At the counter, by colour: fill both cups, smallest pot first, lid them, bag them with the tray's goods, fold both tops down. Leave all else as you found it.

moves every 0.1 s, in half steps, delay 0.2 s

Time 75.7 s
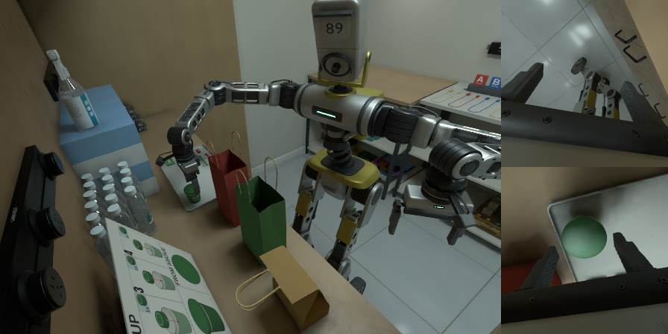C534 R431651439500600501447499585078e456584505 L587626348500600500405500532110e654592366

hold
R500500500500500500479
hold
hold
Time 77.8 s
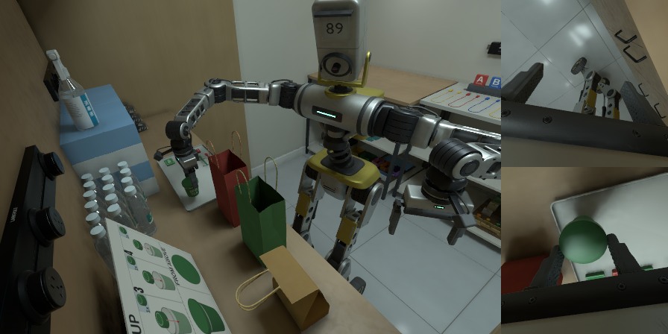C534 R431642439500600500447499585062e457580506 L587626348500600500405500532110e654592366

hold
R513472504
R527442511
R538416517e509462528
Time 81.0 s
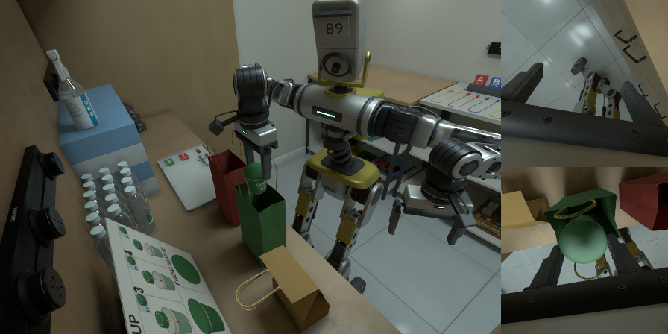C534 R496593379500600500448500585062e495557448 L587626348500600500405500532110e654592366

R500562502e474514510
R500562500
R502562500
R502560500
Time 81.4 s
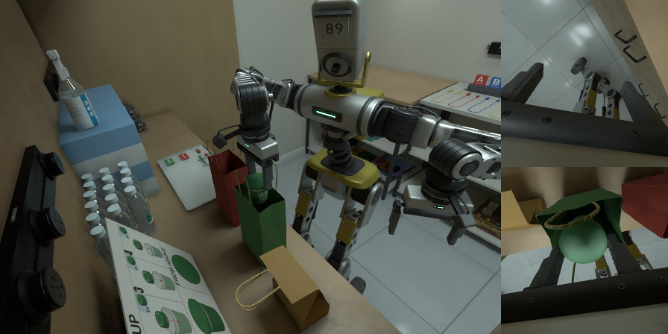C534 R496604379500600500447500585062e490560450 L587626348500600500405500532110e654592366

R500550502
R500538500
R500532500
R498530500
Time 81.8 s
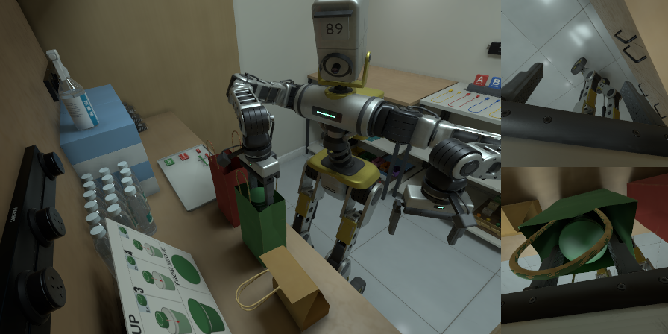C534 R496615379500600500447500585062e486565450 L587626348500600500405500532110e654592366

R500518500
R500506500
hold
hold
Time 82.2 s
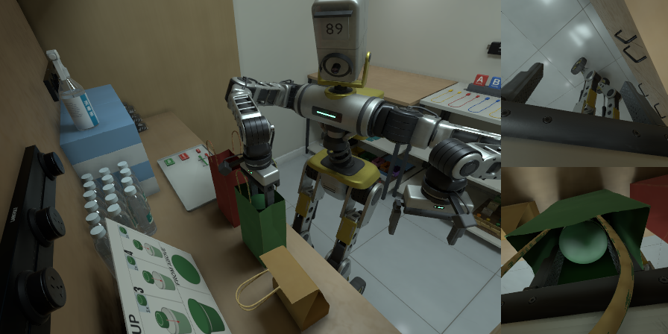C534 R496620379500600500447500585062e485566450 L587626348500600500405500532110e654592366

R500498500500500500510
hold
hold
hold
hold
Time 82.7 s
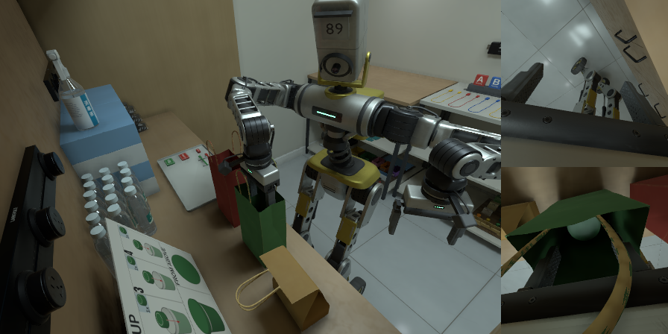C534 R496619379500600500447500585072e485566450 L587626348500600500405500532110e654592366

hold
hold
hold
hold
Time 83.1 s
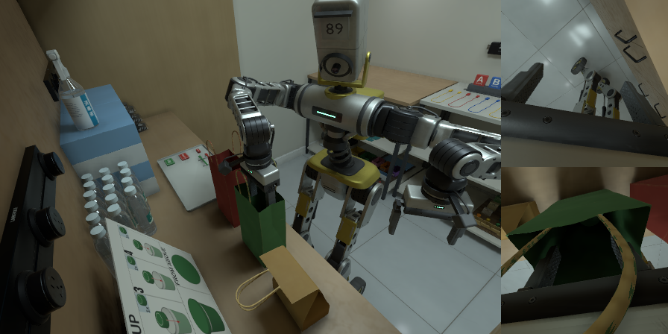C534 R496619379500600500447500585072e485566450 L587626348500600500405500532110e654592366

R500474500
R500446500
R500430502
R494432509
R478452535
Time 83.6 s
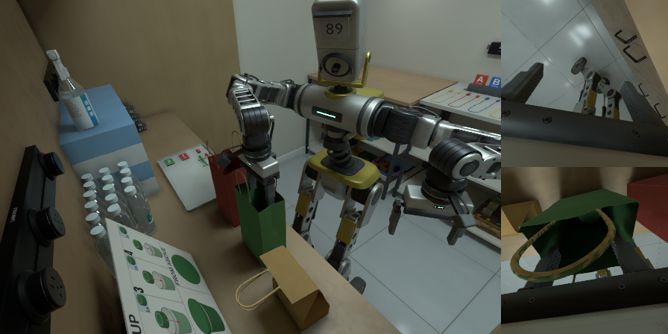C534 R496608379500600500447500585072e487563450 L587626348500600500405500532110e654592366

R461476564
R448494582e438478581
R447500588
R448502591
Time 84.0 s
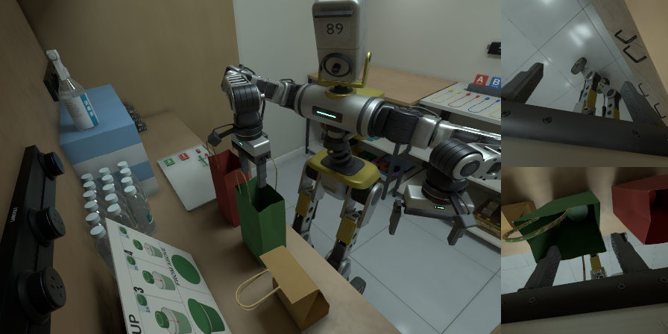C534 R489603390500600499447501585072e479558462 L587626348500600500405500532110e654592366

R448500593
R446500592
R446500590
R446500590
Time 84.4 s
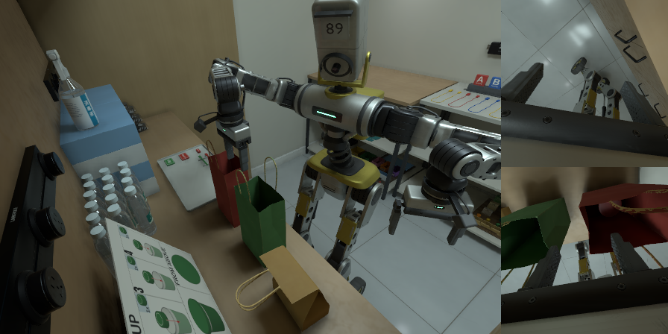C534 R477603410500600499447501585072e468558482 L587626348500600500405500532110e654592366

R446498590e481506590
R446498590
R448500591
R448510591
